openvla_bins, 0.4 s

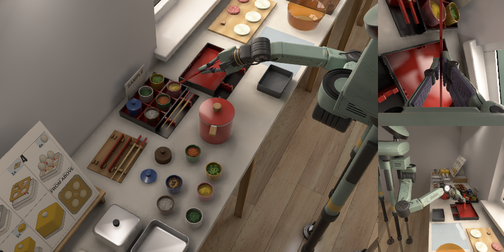R 62 -217 1651, -76 20 61, -40 -89 -22, 4. Base. Camera 1247, 1 -61 -79

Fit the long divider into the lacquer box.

135 115 139 108 154 85 0 128 128 128
